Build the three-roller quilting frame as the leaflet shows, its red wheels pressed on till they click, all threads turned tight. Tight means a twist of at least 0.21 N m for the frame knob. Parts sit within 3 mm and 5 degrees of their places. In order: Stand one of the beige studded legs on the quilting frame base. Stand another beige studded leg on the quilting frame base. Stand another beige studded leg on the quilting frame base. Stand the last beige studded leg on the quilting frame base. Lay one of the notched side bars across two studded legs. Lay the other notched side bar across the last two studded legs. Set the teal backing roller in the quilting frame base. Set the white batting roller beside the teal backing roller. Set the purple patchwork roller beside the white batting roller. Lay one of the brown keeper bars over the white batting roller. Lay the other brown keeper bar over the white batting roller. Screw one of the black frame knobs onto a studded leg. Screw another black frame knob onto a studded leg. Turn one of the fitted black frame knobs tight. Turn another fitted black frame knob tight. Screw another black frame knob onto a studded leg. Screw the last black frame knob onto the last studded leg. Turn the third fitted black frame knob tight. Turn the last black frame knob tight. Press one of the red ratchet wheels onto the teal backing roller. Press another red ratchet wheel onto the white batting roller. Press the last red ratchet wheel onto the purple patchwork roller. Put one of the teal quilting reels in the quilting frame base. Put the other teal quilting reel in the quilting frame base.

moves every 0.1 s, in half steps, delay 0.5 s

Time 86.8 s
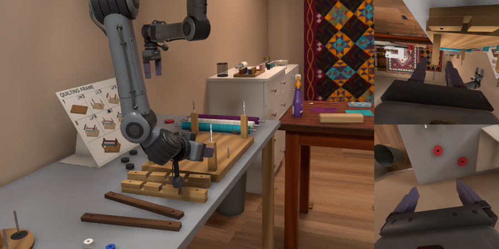C515 R455561705500600500457500410094e508505632 L505591501548537580417490555046e459485460

L479512488488524523500
L479512488488524525500
L479512488489524526500
L481512488490524524500
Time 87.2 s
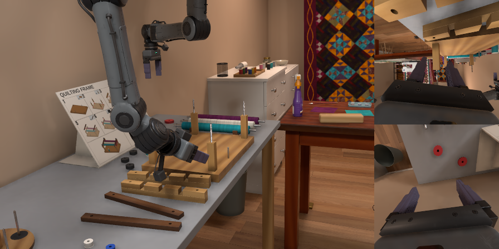C515 R455561705500600500457500410094e508505632 L501593498553553566432479571049e455478453

L479512488490524524500
L477512488490524524500
L477512488489524526500
L477512488489524526500
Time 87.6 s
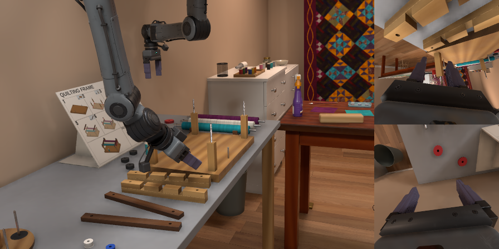C515 R455561705500600500457500410094e508505632 L497596496553568551451474584049e452473449

L479510488490524524500
L477510488490524524500
L475510488489524526500
L477510488489524526500
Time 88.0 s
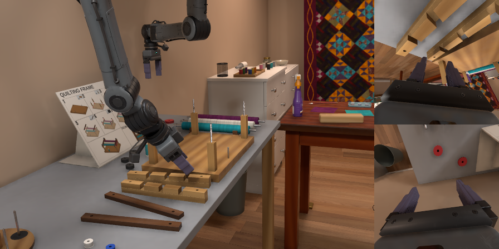C515 R455561705500600500457500410094e508505632 L492599493547580537473473593049e449470448

L477510488490524524500
L474510489490524524500
L474510489489524526500
L476510490489524526500
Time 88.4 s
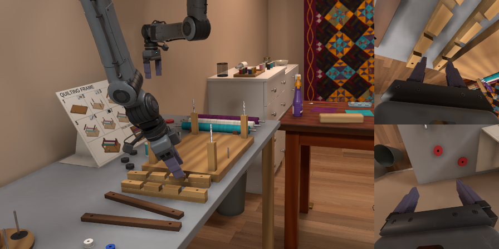C515 R455561705500600500457500410094e508505632 L487601491535591523496477597049e449469447

L478508491488524523500
L478506491489522521500
L485504495495512515500
hold
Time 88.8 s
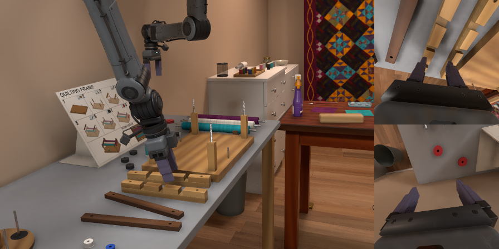C515 R455561705500600500457500410094e509505632 L481603488520597510518486597049e449469447

L500500500500500500500
hold
hold
L500516500
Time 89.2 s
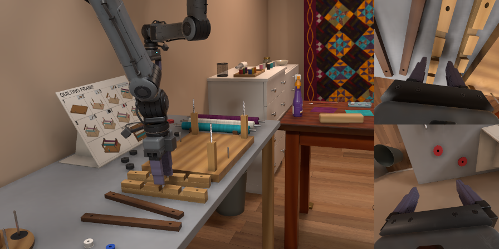C515 R455561705500600500457500410094e508505632 L476605486503600500537498593049e452471448

L502530501
L501536503
L500534500
L499528497
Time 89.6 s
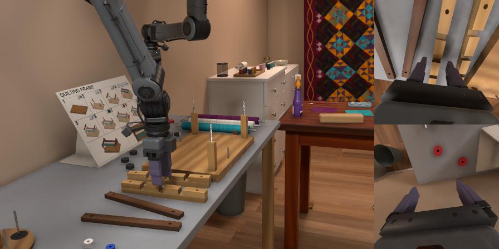C515 R455561705500600500457500410094e508505632 L475605486501600500539500592049e452471448

L500520500
L500512500
L500504500
hold
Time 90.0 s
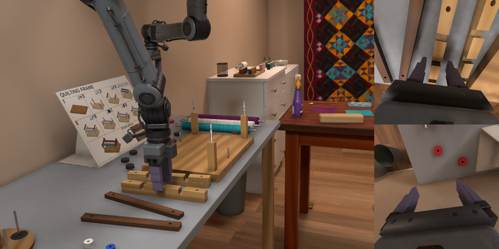C515 R455561705500600500457500410094e509505632 L475611486501600500539500592049e454475451

hold
L500500500500500500460
L500500500500500500460
L500500500500500500460
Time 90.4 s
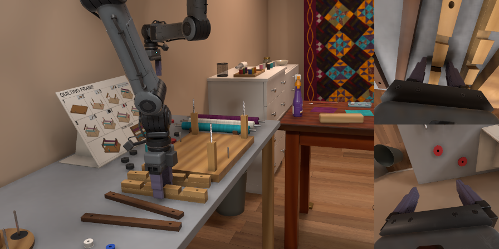C515 R455561705500600500457500410094e509505632 L475616486501600500539500592049e455478454

hold
L500500500500500500460
L500500500500500500472
hold
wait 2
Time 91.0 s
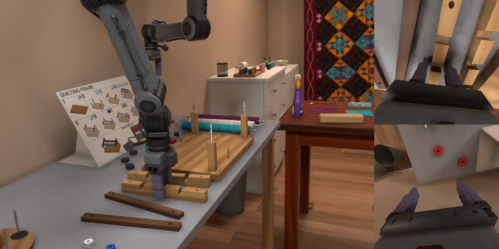C515 R455561705500600500457500410094e508505632 L475616486501600500539500592035e455478454

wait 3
L500476500e503484486
L501452503
L504432511
L508418524
L513412538500502500500
L517416546
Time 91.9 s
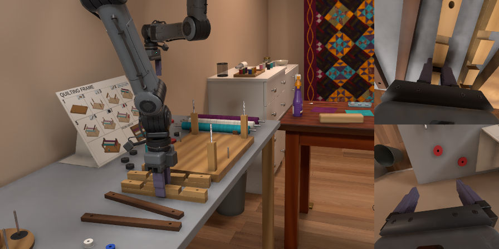C515 R455561705500600500457500410094e508505632 L475615486501600500539500592024e455478454

L520418555500502500500
L521420557500502500500
L521426562500502500500
L522434567500504500500
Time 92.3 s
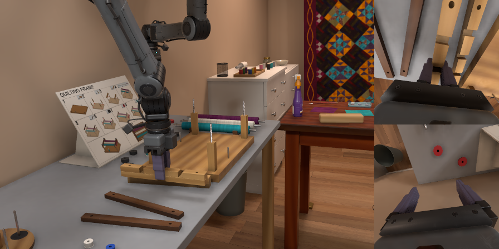C515 R455561705500600500457500410094e508505632 L476601489501600500539500592024e452470447

L526444573
L526456578500502500500
L523466570
L518478554500502500500
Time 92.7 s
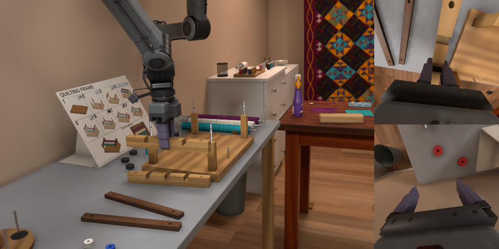C515 R455561705500600500457500410094e508505632 L480582500501600500540500592024e451464444

L508498529
L503516508
L500516500
L500508500
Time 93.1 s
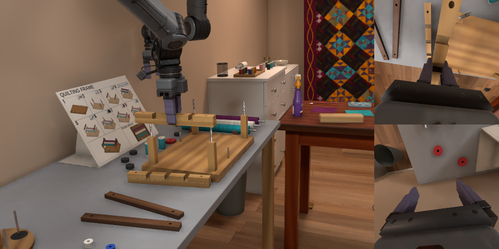C515 R455561705500600500457500410094e508505632 L486570516502600500542499591024e457470447

L500504500
hold
hold
hold
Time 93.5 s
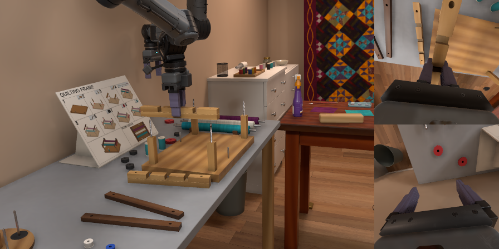C515 R455561705500600500457500410094e508505632 L489569523502600500543500590024e462476452

L500500500
L500502500
L500506500499500502500
L500508500
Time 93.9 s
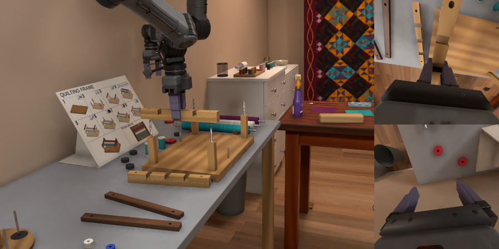C515 R455561705500600500457500410094e508505632 L489570523502600500543500590024e462476452

L502510501
L501510498
L500510500
L498510499
L498510499
L500510500
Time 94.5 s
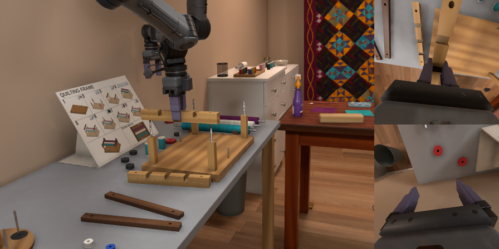C515 R455561705500600500457500410094e508505632 L489571523501600499543500590024e462477452

L502510501
L500510500
L500510500
L500510500
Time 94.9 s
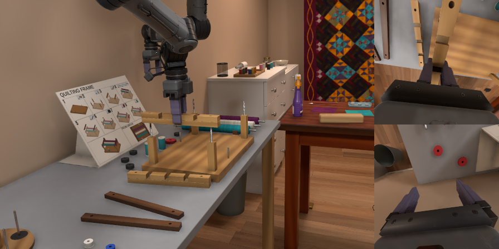C515 R455561705500600500457500410094e508505632 L489574523501600499543500590024e462477453

L500510500
L500510500
L500510500
L500510500
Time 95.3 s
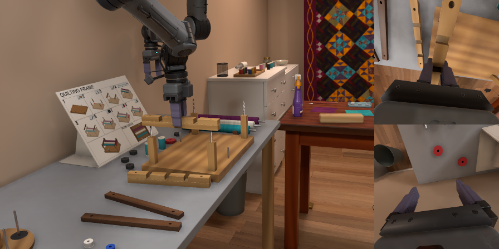C515 R455561705500600500457500410094e508505632 L489576523501600499543500590024e463477453

L500510500
L500510500
L500510500
L500510500
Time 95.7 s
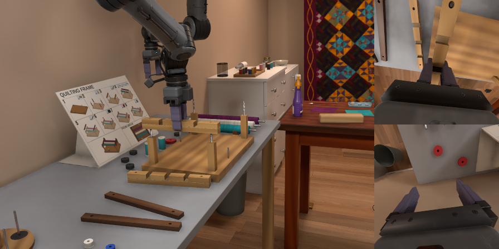C515 R455561705500600500457500410094e508505632 L489579523501600499543500590024e463478454

L500510500
L498510499
L498512499
L500510500
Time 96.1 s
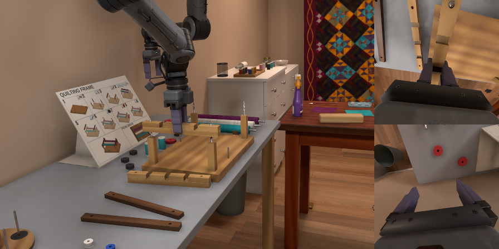C515 R455561705500600500457500410094e508505632 L489581523501600499543500590024e463479454

L502510501
L500510500
hold
hold
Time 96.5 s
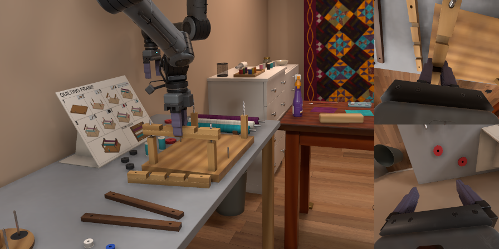C515 R455561705500600500457500410094e508505632 L489584523501600499543500590024e464479455

L500502500500500500520
hold
hold
hold
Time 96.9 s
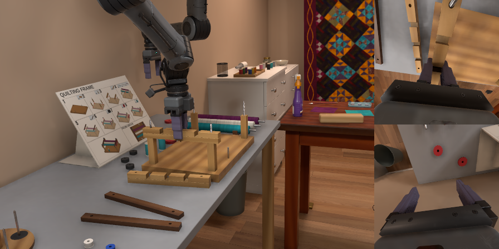C515 R455561705500600500457500410094e508505632 L489586523501600499543500590024e464480456

hold
hold
hold
hold
L500474500500500500504
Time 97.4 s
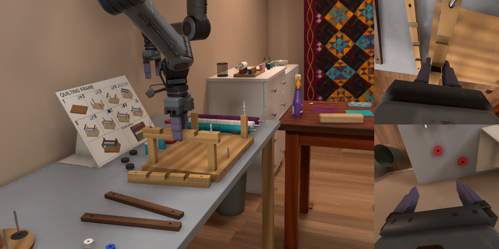C515 R455561705500600500457500410094e508505632 L489586523501600499543500590038e464480456

L499448497
L491432482500498500500
L478428462500496500500
L466450438500492500500
L456486427500490500500
L463540444499488502500
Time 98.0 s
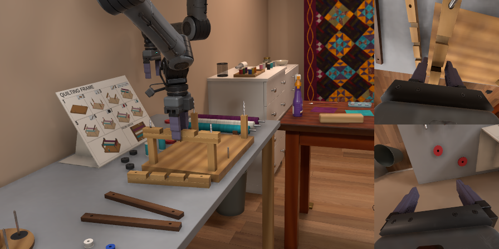C515 R455561705500600500457500410094e508505632 L489584523501600500543500590044e464479455

L480584468500490500500
L495604488500492500500
L496604491500492500500
L496592496500494500500
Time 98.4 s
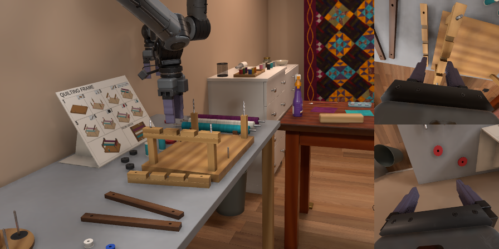C515 R455561705500600500457500410094e508505632 L484570515501600500540500592048e456469447

L497578496500496500500
L498558499500496500500
L499536497
L499516497500498500500
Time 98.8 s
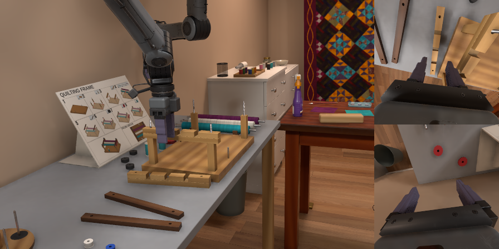C515 R455561705500600500457500410094e509505632 L479586507500600500533500594048e454469447

L500504500
hold
hold
L500514500
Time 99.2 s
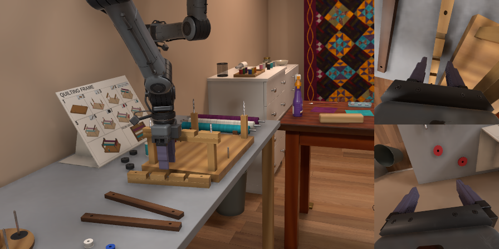C515 R455561705500600500457500410094e509505632 L478603506500600500529500596048e458478454

L500530500
L499534502
L500532500e513516518
L501528498e513514515
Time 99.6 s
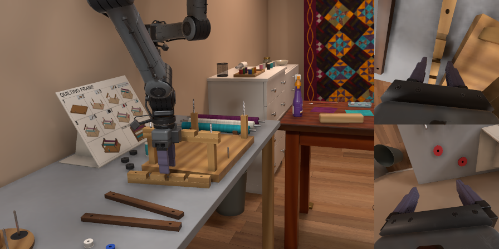C515 R455561705500600500457500410094e508505632 L478605506500600500528500596048e459479455

L501522498e507512513
hold
L500502500
L500500500
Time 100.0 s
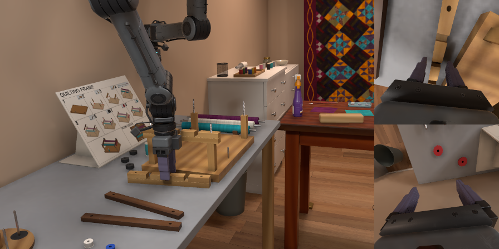C515 R455561705500600500457500410094e508505632 L478612506500600500528500596048e460482457

hold
L500500500500500500460
L500500500500500500460
L500500500500500500460
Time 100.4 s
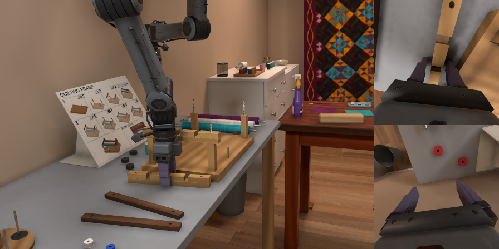C515 R455561705500600500457500410094e509505632 L478615506500600500528500596048e462484460

hold
L500500500500500500468
hold
hold
hold
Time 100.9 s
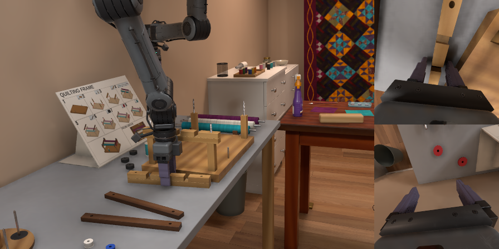C515 R455561705500600500457500410094e508505632 L478615506500600500528500596039e462484460

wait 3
L500474500
L500446500
L499422497
L500406500
L500398500
L500396500
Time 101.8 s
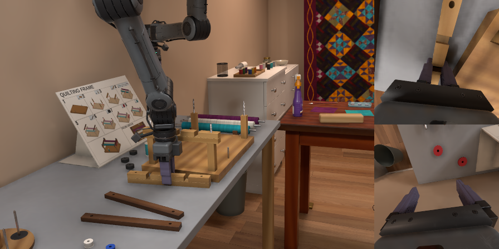C515 R455561705500600500457500410094e508505632 L478615506500600500528500596024e462484460

L500394500
L500396500
L500408500
L500422500
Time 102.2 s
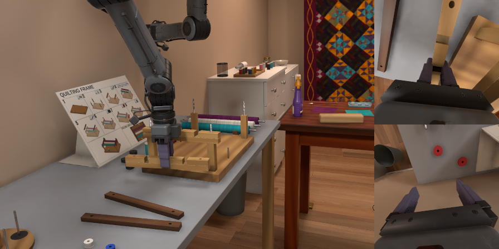C515 R455561705500600500457500410094e508505632 L478599506500600500528500596024e458475451

L500444500
L500464500
L502482501
L500494500
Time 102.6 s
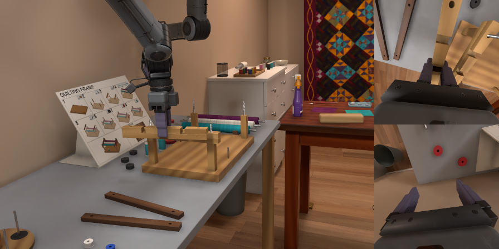C515 R455561705500600500457500410094e508505632 L478576506500600500528500596024e452463443

hold
hold
hold
B498496497
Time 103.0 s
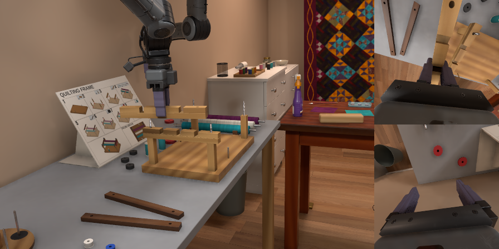C515 R455561705500600500457500410094e508505632 L478562506500600500528500596024e449458440

B494489492
B489482486
B484475481
B480468476
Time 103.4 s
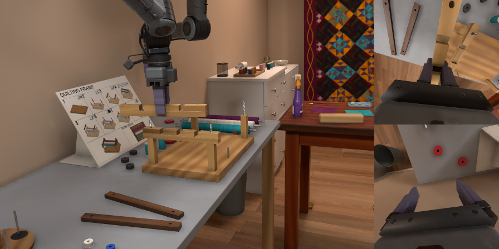C515 R455561705500600500457500410094e508505632 L478562506500600500528500596024e449457440

B477462472
B473456468
B470452464
B468449461
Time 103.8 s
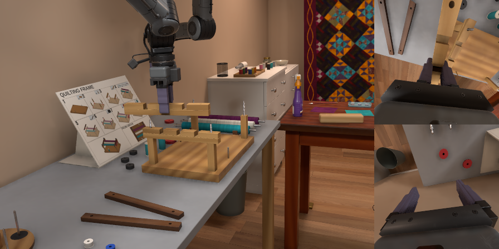C515 R467561711500600500454500411094e518505636 L482562511500600500532500595024e451457447

B466446459
B464444458
B464443457
B464443456
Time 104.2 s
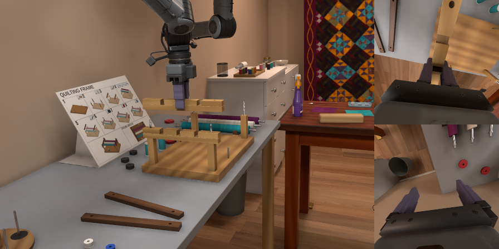C515 R495561723500600500447500415094e536505643 L494562523500600500539500592024e456457458

B464444457
B465445459
B467448461
B470452463
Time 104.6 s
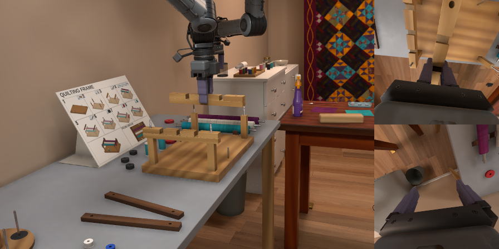C515 R541561736500600500436500423094e570505651 L513562538500600500551500586024e467457479

B473457466
B476461471
B479467476
B484473480
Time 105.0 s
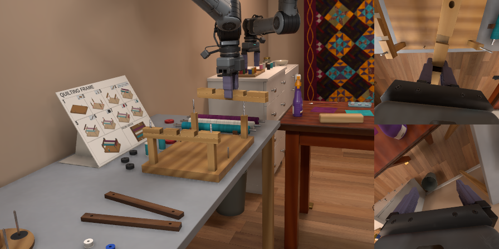C515 R588561744500600500427500432094e606505656 L535562551500600500562500579024e482457498

B488480485
B493488490
B497495496
hold
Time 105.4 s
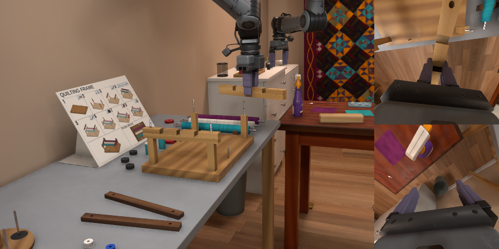C515 R624561746500600500420500440094e635505656 L552562559500600500569500572024e494457513

hold
hold
hold
L482500518500494500500
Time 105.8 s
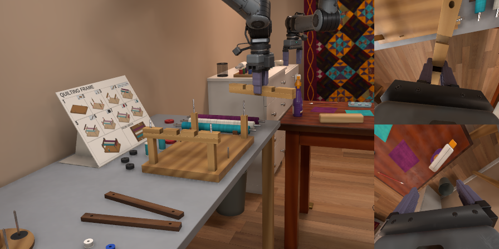C515 R639561745500600500418500443094e648505655 L559562561500600500572500569024e501457519

L465502539500490500500
L449506557500486500500
L439506568500480500500
L433504572500480500500
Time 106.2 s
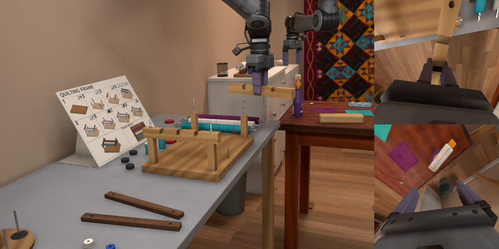C515 R638561745500600500418500443094e648505655 L559562561500600500572500569024e501457519

L433504572501480498500
L431506571500480500500
L429506574498478499500
L434508570498480499500
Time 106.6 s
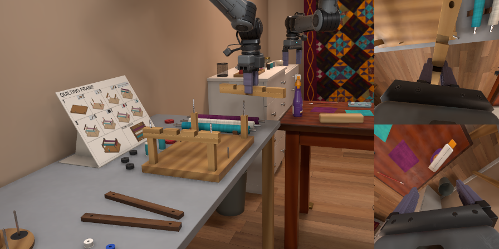C515 R639561745500600500418500443094e648505655 L551563571500600500566500575024e497456521

L443512561498482499500
L461518543500488500500
L479522523500494500500
L494520508
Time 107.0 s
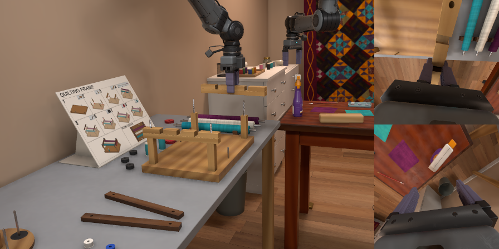C515 R638561745500600500418500443094e648505655 L536564587500600500553500585024e493458527

L499512502
hold
L500500500
hold
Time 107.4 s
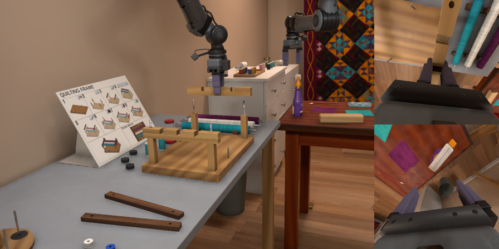C515 R638561745500600500418500443094e648505655 L526567599500600500543500590024e494468534

hold
L500500500
L500502500
L500504500499500502500
L500508500
L500510500
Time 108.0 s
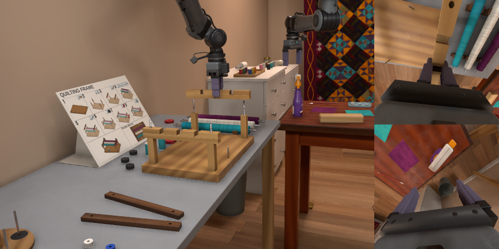C515 R639561745500600500418500443094e648505655 L525570600501600500543500590024e495469535

L500510500
L500510500
L500510500
L500510500
L500510500
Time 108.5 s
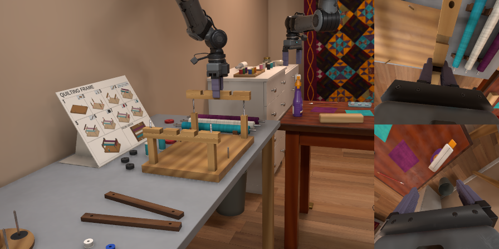C515 R639561745500600500418500443094e648505655 L525571600500600499543501590024e495470535

L500510500
L499510502
L500510500
L500510500
